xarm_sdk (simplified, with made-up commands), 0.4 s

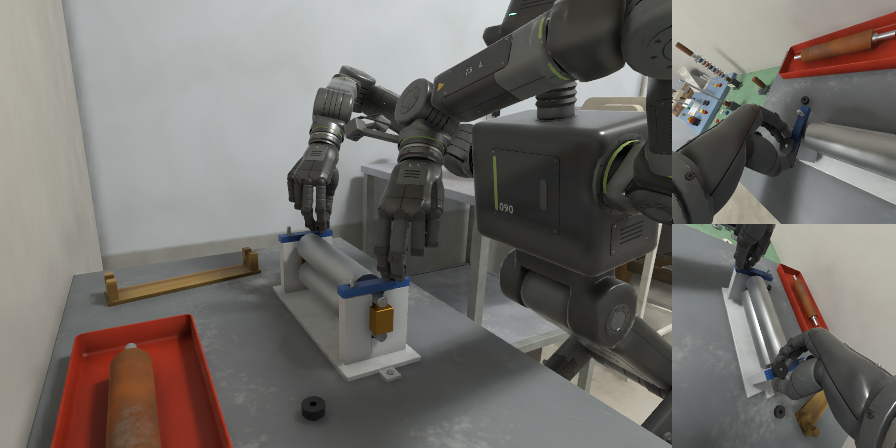R 456 -128 129, 0 0 -100, 68 73 0, 22, tips 15 27 125, 24 64 126, 6 63 126, -10 40 66, -21 39 59. L 448 117 130, 0 0 -100, -68 -73 0, 24, tips 15 -27 124, 23 -66 125, 6 -66 125, -10 -40 65, -22 -39 59. Base. Camera 738 584 340, -39 -88 -27, -92 40 0
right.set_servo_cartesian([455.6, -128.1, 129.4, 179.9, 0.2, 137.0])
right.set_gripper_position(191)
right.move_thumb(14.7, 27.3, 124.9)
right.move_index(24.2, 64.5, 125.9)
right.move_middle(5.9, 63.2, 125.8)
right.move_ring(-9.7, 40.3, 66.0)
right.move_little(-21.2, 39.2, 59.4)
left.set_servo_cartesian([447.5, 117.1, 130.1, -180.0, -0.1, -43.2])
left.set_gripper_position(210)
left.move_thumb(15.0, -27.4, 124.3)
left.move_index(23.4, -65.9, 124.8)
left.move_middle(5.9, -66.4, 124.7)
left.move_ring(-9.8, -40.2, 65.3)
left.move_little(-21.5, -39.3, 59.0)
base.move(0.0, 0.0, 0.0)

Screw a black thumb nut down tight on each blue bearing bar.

right.set_servo_cartesian([455.3, -127.2, 129.0, 180.1, 0.1, 102.7])
right.set_gripper_position(37)
right.move_thumb(16.1, 40.7, 120.2)
right.move_index(22.7, 55.0, 122.7)
right.move_middle(5.9, 56.5, 122.3)
right.move_ring(-9.7, 40.3, 63.0)
right.move_little(-20.3, 39.3, 56.0)
left.set_servo_cartesian([448.0, 118.3, 129.0, -180.0, 0.0, -77.6])
left.set_gripper_position(33)
left.move_thumb(16.2, -44.7, 118.9)
left.move_index(22.4, -58.9, 122.8)
left.move_middle(5.8, -59.1, 122.4)
left.move_ring(-9.8, -40.2, 60.9)
left.move_little(-20.5, -40.3, 55.2)
base.move(0.0, 0.1, 0.0)
